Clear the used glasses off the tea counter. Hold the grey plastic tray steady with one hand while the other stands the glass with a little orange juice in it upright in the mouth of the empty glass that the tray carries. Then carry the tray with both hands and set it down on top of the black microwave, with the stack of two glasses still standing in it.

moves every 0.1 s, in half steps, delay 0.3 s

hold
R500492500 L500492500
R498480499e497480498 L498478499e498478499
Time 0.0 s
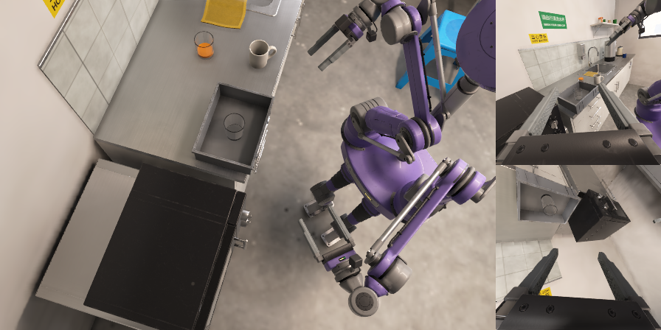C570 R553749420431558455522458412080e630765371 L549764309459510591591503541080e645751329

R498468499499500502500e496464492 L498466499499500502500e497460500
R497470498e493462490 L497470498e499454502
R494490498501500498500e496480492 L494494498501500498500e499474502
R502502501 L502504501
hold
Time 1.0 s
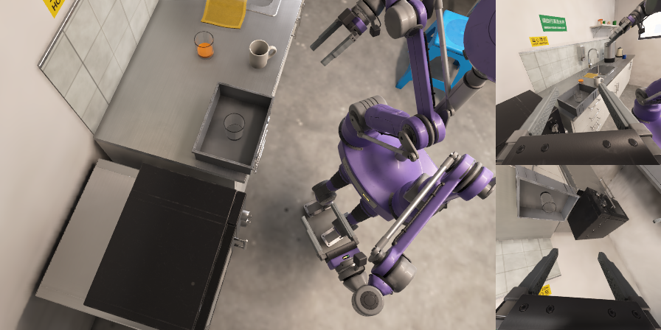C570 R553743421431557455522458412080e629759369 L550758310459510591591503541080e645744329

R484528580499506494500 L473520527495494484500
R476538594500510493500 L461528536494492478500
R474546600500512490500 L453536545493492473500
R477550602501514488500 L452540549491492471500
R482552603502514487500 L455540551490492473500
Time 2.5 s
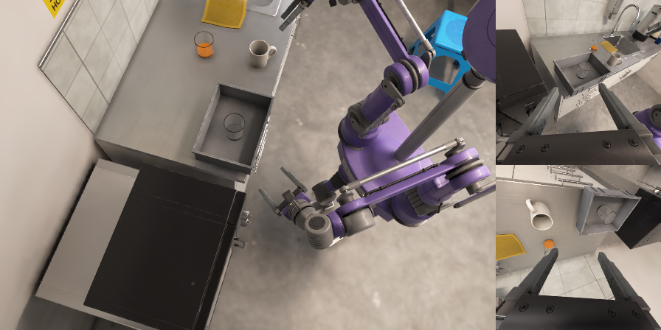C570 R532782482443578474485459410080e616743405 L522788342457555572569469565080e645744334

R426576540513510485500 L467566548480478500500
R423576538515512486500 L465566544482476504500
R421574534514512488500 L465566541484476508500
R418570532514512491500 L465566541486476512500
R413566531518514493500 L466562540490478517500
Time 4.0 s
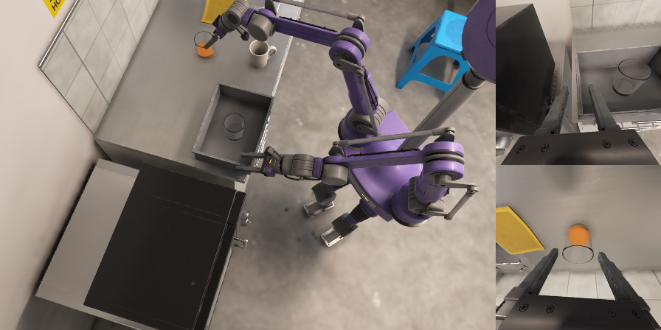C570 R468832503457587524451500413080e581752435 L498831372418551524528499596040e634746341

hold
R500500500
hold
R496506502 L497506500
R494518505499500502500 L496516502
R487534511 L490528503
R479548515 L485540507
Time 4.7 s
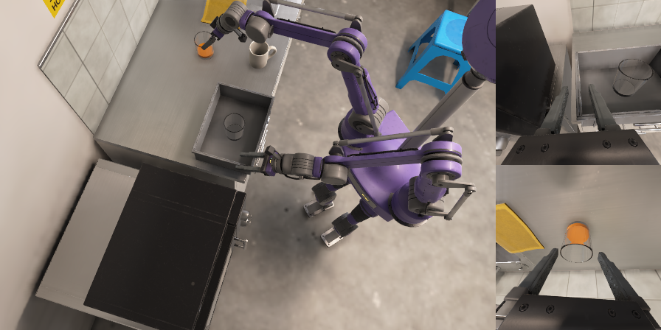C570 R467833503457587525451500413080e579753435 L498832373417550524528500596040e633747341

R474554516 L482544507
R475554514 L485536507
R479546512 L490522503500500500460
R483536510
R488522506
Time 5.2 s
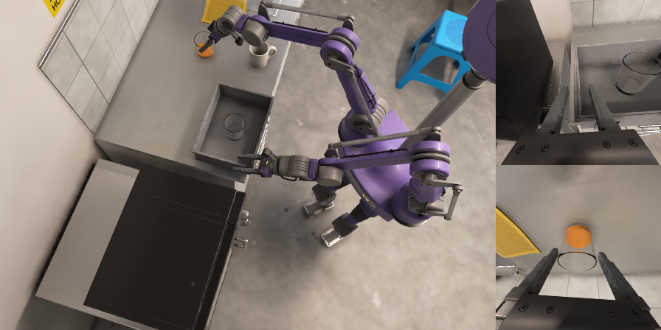C570 R463842506456587524451500413080e574757439 L495840374417550524528500596040e625750343

R495510504
hold
hold
hold
R500500500
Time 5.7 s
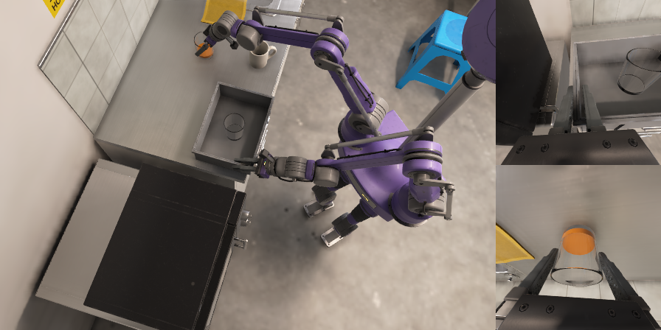C570 R459850508456587524451500413080e568762442 L494843374417550524528500596009e622751343

R500500500502498501460
R500500500502498501460
R500500500500500500460
R500500500500500500460
R500500500500500500490
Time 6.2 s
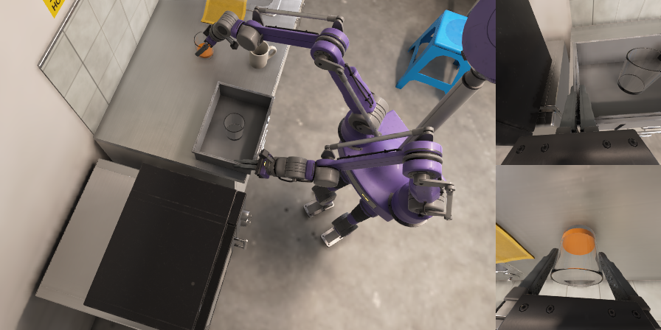C570 R459850508456586524451500413080e568761442 L494843374417550524528500596004e622751343

R500500500500500500490
R500500500500500500490
hold
hold
hold
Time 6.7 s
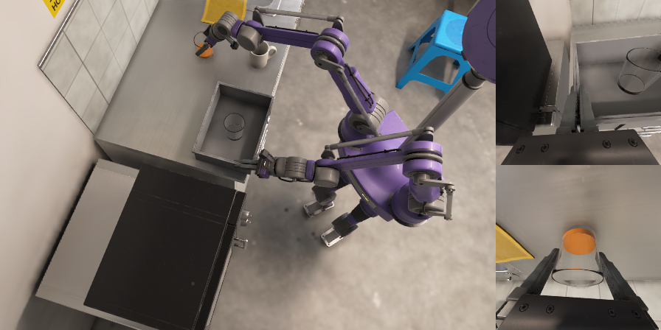C570 R459850508456586525451500413076e568761442 L494843374417550524528500596004e622751343

hold
R502486497
R504472491
R508452471
R516436450500498500500
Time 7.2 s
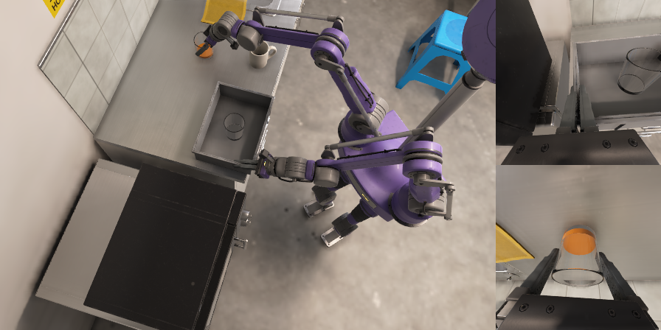C570 R459850508456586524451500413076e568761442 L494843374417550524528500596004e622751343

R523428428500494500500
R527430416500494500500
R529432412500494500500
R528436411500494500500
R529442410500494500500
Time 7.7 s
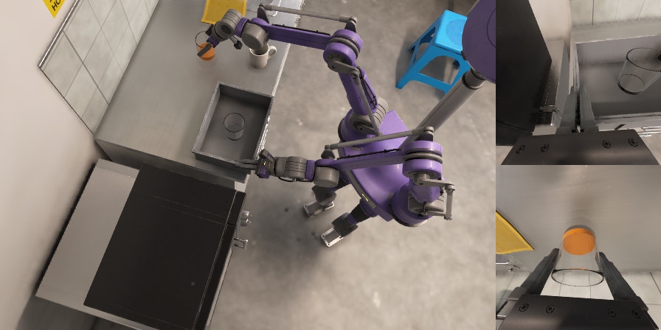C570 R463836495455586523454500411076e576754435 L494843374417550524528500596004e622751343

R529452410500494500500
R530468408500492500500
R528484407500492500500
R529496410500494500500
R528502411498494499500
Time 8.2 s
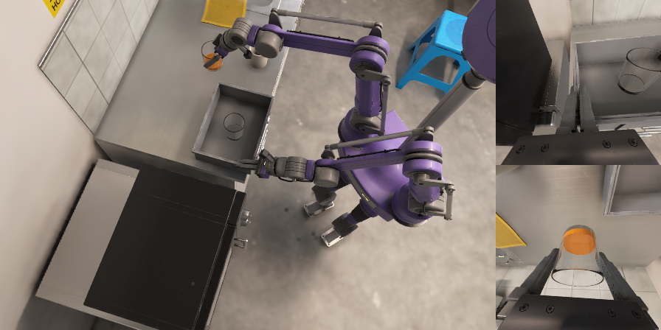C570 R471821472454586521458500409076e593746423 L494843374417550524528500596004e622751343

R528504411498494499500
R528504411500494500500
R529504412500494500500
R529504412497494500500
R529504412498494499500
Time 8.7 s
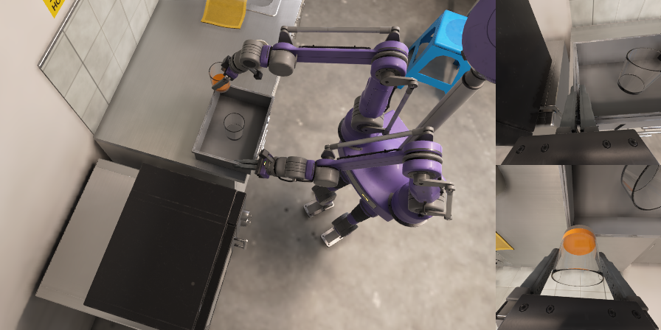C570 R479821448454587518464500407076e606743416 L494843374417550524528500596004e622751343

R528504411500494500500
R527504416500494500500
R525504422500494500500
R519502440500494500500
R512500459
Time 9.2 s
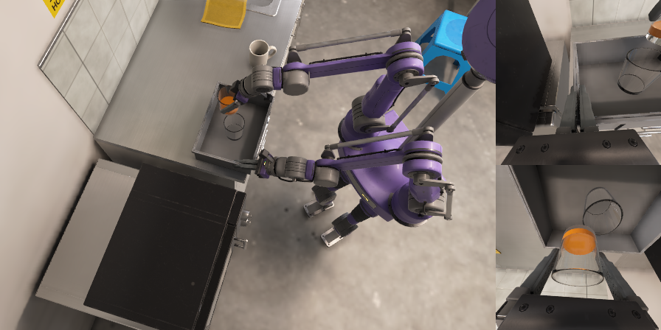C570 R487822424453587516469500405076e616742415 L494843374417550524528500596004e622751343

R507500480
hold
hold
hold
R502506504499500502500
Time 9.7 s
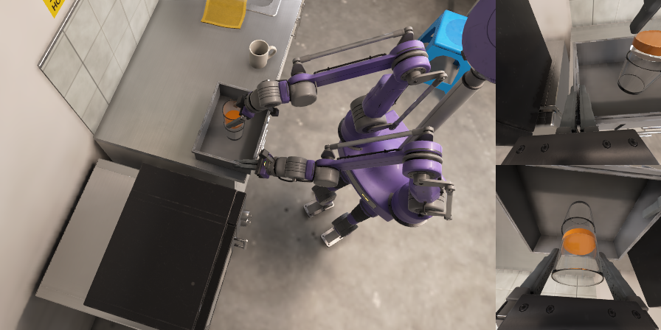C570 R491823413452587515472501404076e620742417 L494843374417550524528500596004e622751343

R504514505500500503500
R504518505500500503500
R502520501
R500520500
R500518500 L501500498500500500500
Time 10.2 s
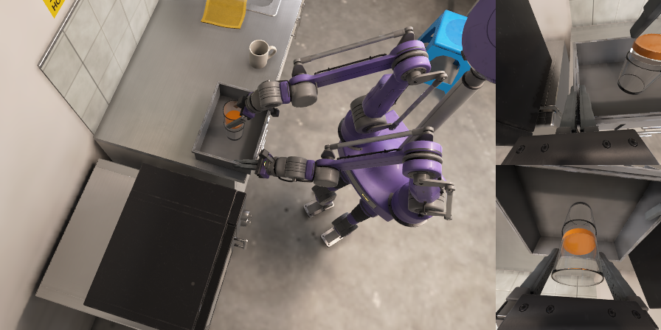C570 R491825413451586515472500404076e620742417 L494843374417550524528500596004e622751343

R502516501
R503514500
R501508498 L500500500
hold
hold
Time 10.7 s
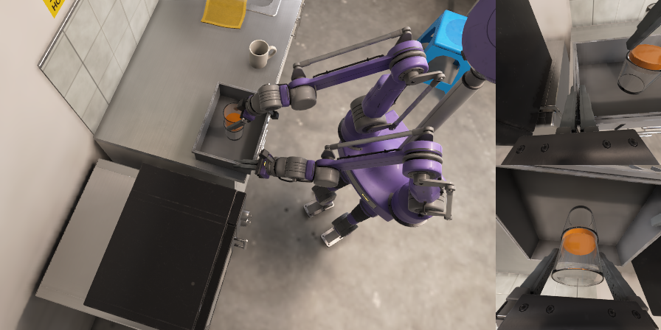C570 R491830414451586514472500404076e619742416 L494843374417550524528500596004e622751343

R500502500500500500510
hold
R507502498
R522500494
R541494488
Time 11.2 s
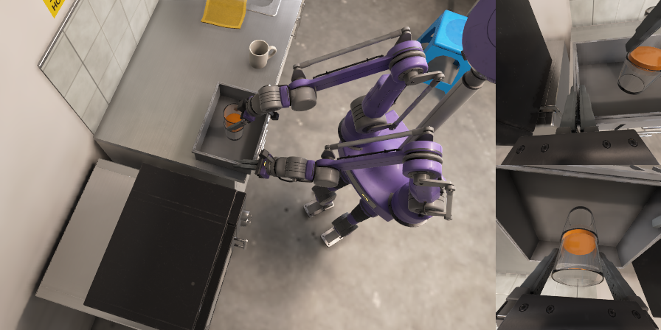C570 R491831414451586515472500404076e618742416 L494843374417550524528500596004e622751343

R562490483
R570492499
R565494533502500504500
R549496568502500507500
R532496595503498510500
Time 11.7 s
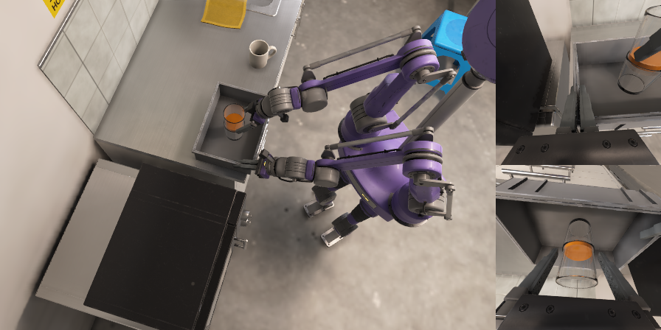C570 R502830411451586515472500404080e627743418 L494843374417550524528500596004e622751343

R505498605503500510460
R476502604503500510500
R452506596502500507500
R441512588504500505500
R446526567502500504500
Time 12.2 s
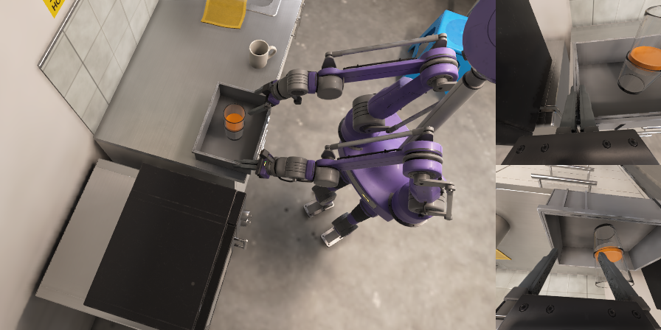C570 R510829432444582516472500404073e643746414 L494843374417550524528500596004e622751343

R462544542
R476552520
R485554507
R490548503
R493540502502500501500
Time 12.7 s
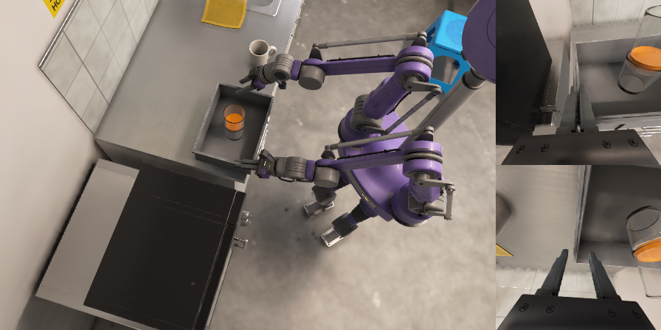C570 R497836450441579516473499404040e623743412 L494843374417550524528500596004e622751343

R494526501
R497512500
hold
hold
R501500498500500500460
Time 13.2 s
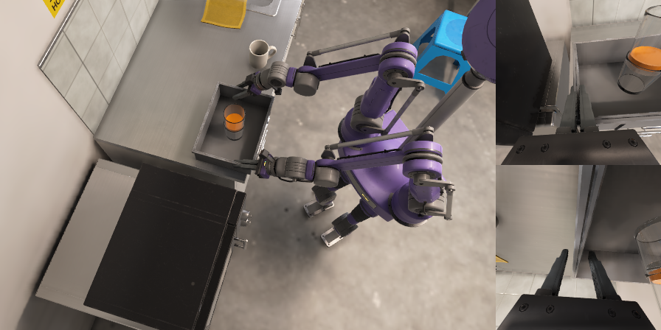C570 R494846451440579517473500404040e612742415 L494843374417550524528500596004e622751343

hold
R500500500
hold
hold
hold
hold
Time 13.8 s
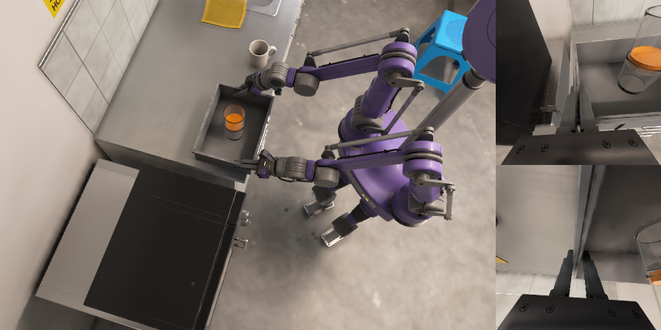C570 R494847451441579517473500404010e611742415 L494843374417550524528500596004e622751343

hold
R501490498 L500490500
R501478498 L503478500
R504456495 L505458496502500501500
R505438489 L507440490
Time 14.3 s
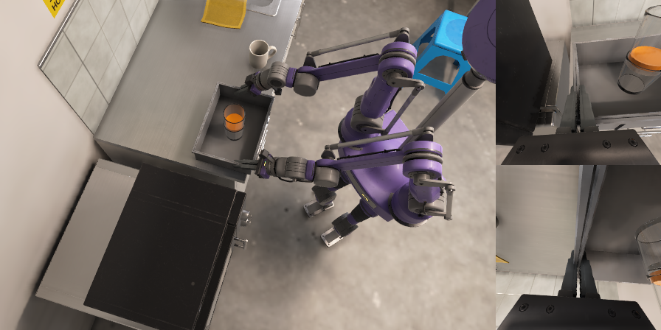C570 R494847451441579517472500404004e611742415 L494843374417550524528500596004e622751343

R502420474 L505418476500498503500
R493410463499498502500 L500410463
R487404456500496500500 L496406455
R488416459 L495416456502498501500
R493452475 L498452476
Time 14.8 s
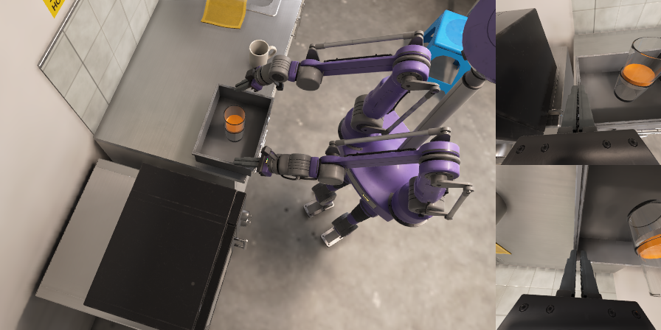C570 R495832447441579517473500404003e621742413 L494827371417550524527500596000e631747341

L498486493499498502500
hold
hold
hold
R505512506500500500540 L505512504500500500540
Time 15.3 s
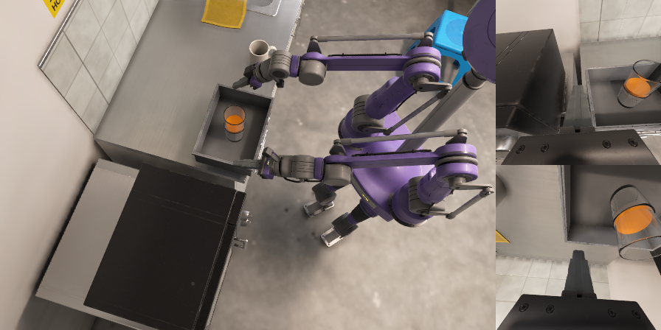C570 R493818440441579516474500403000e629743412 L494814364416550522526500597000e641744339

R511528515 L511528513
R519552531500502500500 L517552525
R523570539 L522572531500502500500
R516576532 L518580530
R501570518 L505576524
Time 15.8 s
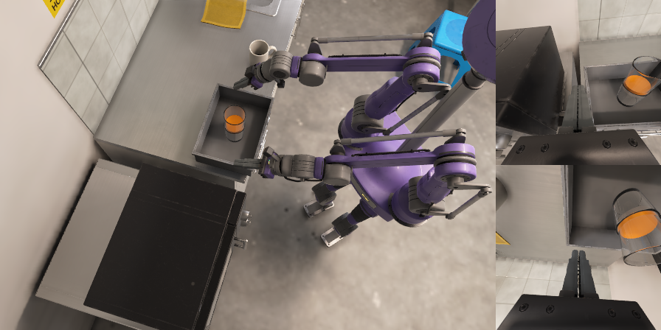C570 R494822443441579516474500403008e629743412 L495818366416549522526500597007e640744339

R492562511 L491566516500500497500
R488554506 L483554510
R489544502 L482542507
R492534501 L486530505
R497520500 L493516502
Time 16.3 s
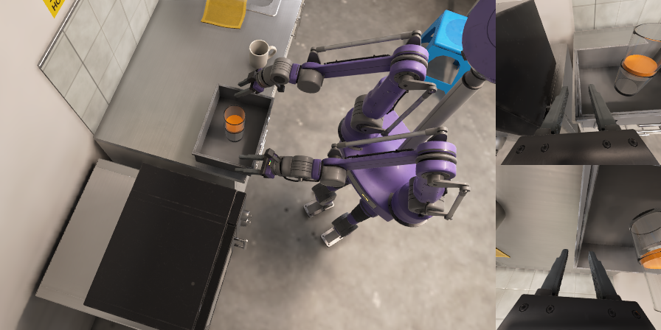C570 R496840449440579516474500404040e619742413 L497837372416550523526500596040e630748342

hold
hold
R500498500500500500460 L501500498500500500460
L500500500
hold
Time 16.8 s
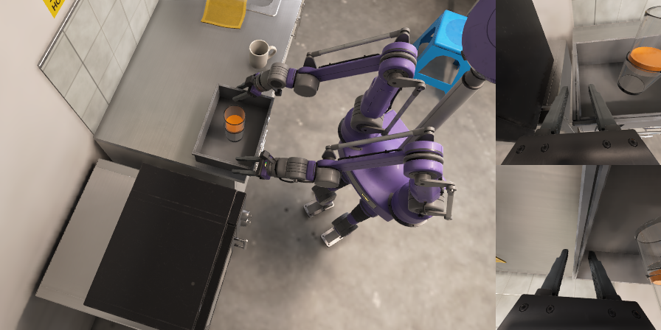C570 R494846449441579516474500404040e612742415 L494843373417550523527500596040e623751343

hold
hold
hold
hold
R500500500500500500500
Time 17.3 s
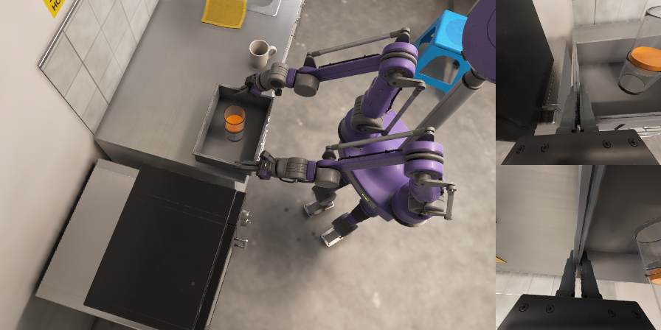C570 R494846449441579516474500404003e612742415 L494843373417550523527500596004e623751343

L500500500500500500500
hold
hold
R498492499 L500490500
R497480498 L498478499
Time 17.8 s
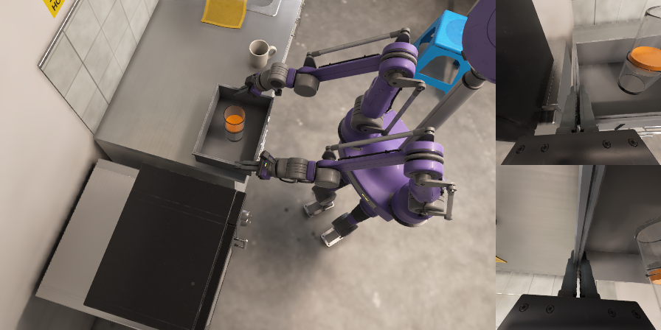C570 R494846449441579517473500404004e612742415 L494843373417550523527500596004e623751343

R495458496 L495458496
R493438492500500503500 L495440494
R487418483 L492418484502498504500
R479406475500498503500 L486406475
R475396467500498503500 L482400467500498503500
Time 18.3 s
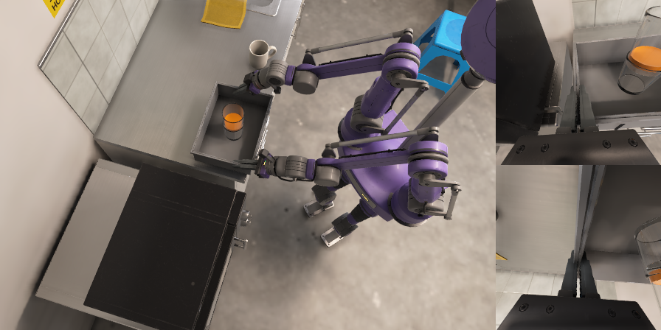C570 R493841449441579516473500404004e614742414 L493837372417551523527500596004e625749342

R471396462500496503500 L480398463500498503500
R469396460 L479398460500496503500
R471398459500496503500 L479398460
R470402456 L479402457500496503500
R468406449500496503500 L476406451
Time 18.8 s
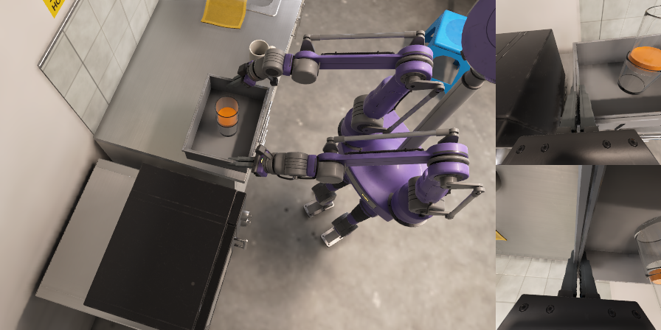C570 R487816441441579515475500403004e623743413 L489812364416550521525500597004e636745340

R463414439499496502500 L475414440500496503500
R460426426499494502500 L473426428500494503500
R458442415499494502500 L471442417500494503500
R457458407499494502500 L470456409
R457474399499494502500 L469474403499494502500
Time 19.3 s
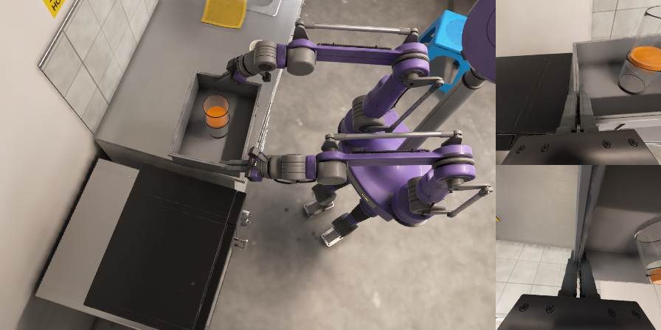C570 R478791427440579513479500402004e621742415 L482788350415550519521500598004e639745338

R458486398500494503500 L471488400502494501500
R459496396500494503500 L474498400502494501500
R459502396499494502500 L474504400500494500500
R461504397499494502500 L474506400500494500500
R461504397500494503500 L473506398
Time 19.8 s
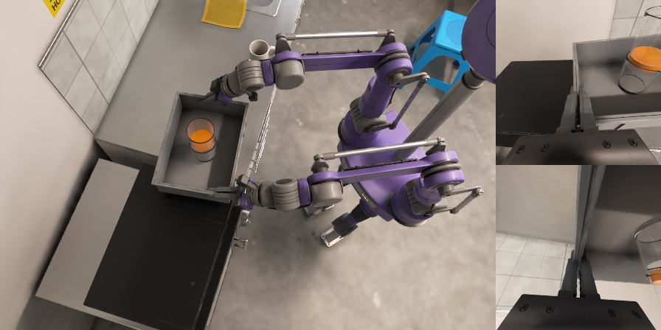C570 R467784401439579511483500401004e608743415 L474780325414550515517500599004e632747335

R462504396500494503500 L473506398500496503500
R461504397500494503500 L474506400502494501500
R461502397500494503500 L476506401500494500500
R461502397500494503500 L475506402500494500500
R461504400500494503500 L473506404
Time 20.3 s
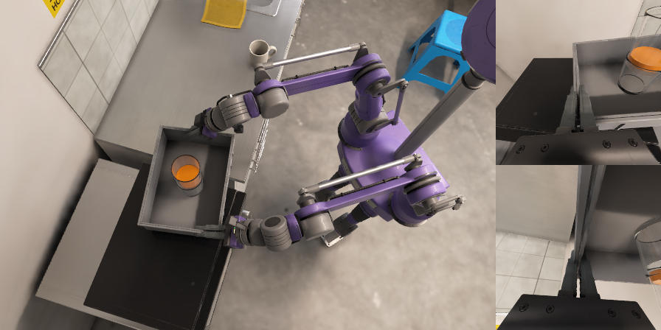C570 R456786373439579508488500401004e592747408 L467782297414550511512500599004e620753327

R464506407 L474508410500496500500
R470514426500496503500 L477518429502496501500
R475522450 L481524451
R484522474 L488522476
R493514490 L493516492
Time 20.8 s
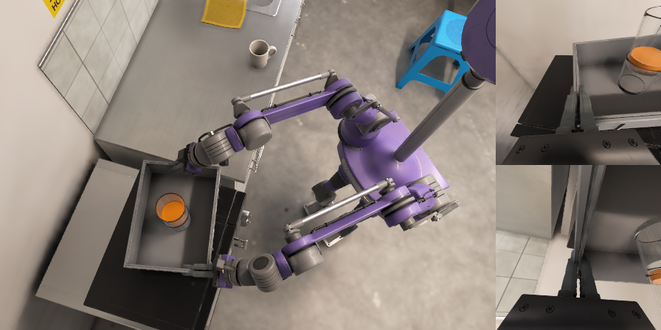C570 R446788347439579505492500400004e573759395 L460784272414550507508500600004e607765315

R498504499 L499508502
hold
L503498502500500500500
hold
R502502501500500500528 L500502503500500500528
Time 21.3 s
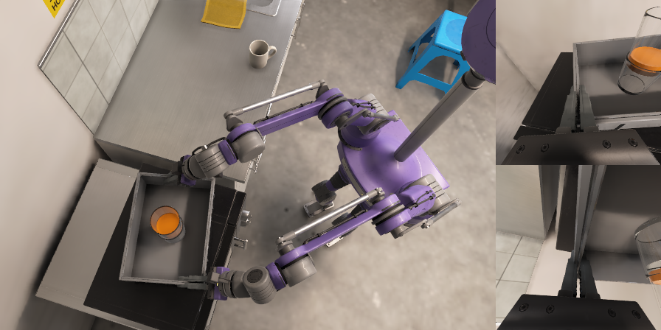C570 R442793342438579504493500400004e568764390 L457789266413549506507500600004e602772311

hold
hold
hold
hold
hold
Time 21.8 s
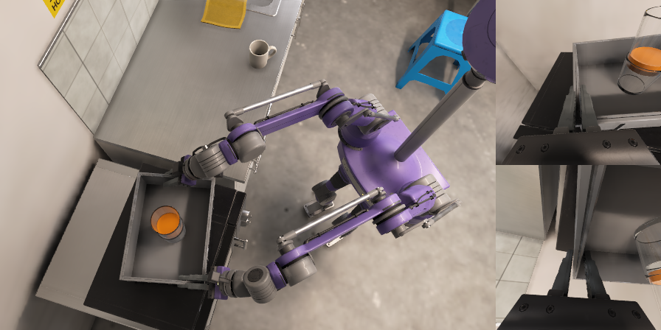C570 R442793342438579504493500400028e568764390 L458790267413549506507500600015e603772311

R501496498 L501498498
R506490499 L507490498
R516482499 L517480497
R533466499 L534462498
R548450498 L548446498
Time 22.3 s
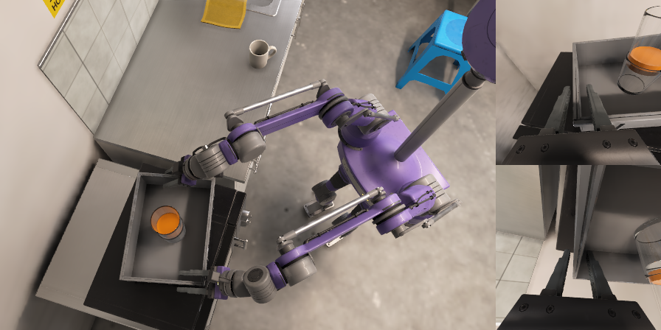C570 R442793342438579504493500400032e568764390 L458789267413549506507500600032e603772311

R563442501 L560436502
R574444507500500500540 L565434505500500500540
R582446513500500500540 L567436507500500500540
R587450514500500500540 L561444508500500500540
R589450513500500500536 L542460506500500500540
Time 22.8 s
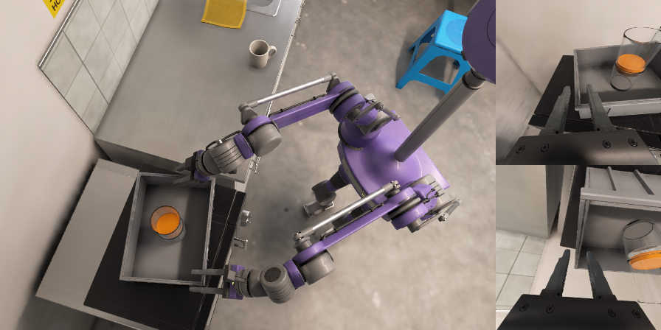C570 R454782342438579504493500400032e575758392 L469777267413549506507500600032e610764313

R587452514 L525474503500500500531
R578456512 L512488501
R568462512
R549472508
R528482506
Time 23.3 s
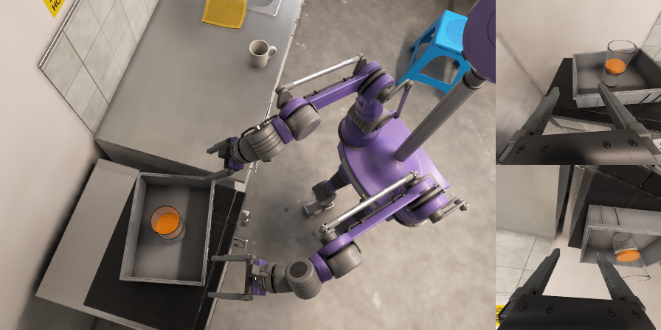C570 R477769346438578504493500400079e593748402 L481766268413549506507500600080e621755318

R512494501
R503498500
R500500500
hold
hold
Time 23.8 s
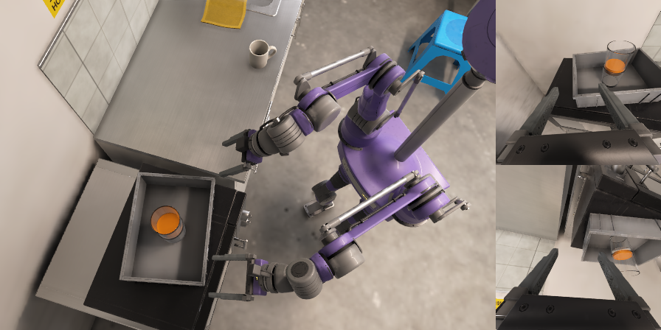C570 R487763347438578504493500400080e600745406 L481766268413549506507500600080e621755318

hold
hold
hold
hold
hold
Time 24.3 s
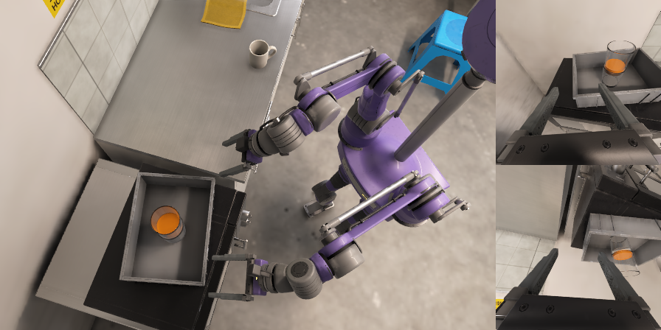C570 R487763348438579504493500400080e600745406 L481766268413549506507500600080e621755318

hold
hold
hold
hold
hold
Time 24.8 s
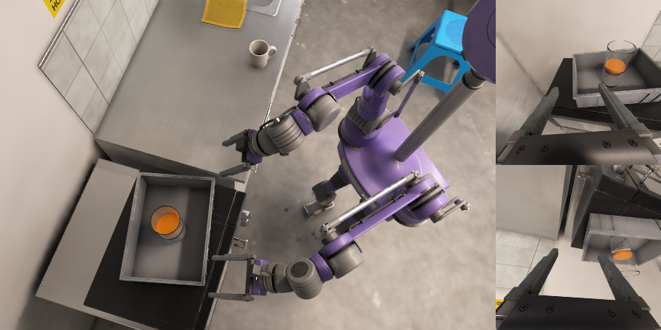C570 R487763348438579504493500400080e600745406 L481766268413549506507500600080e621755318

hold
hold
hold
hold
hold
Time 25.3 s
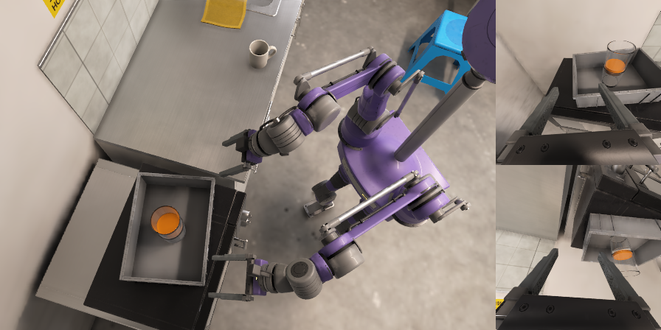C570 R487763347438579504493500400080e600745406 L481766268413549506507500600080e621755318

done
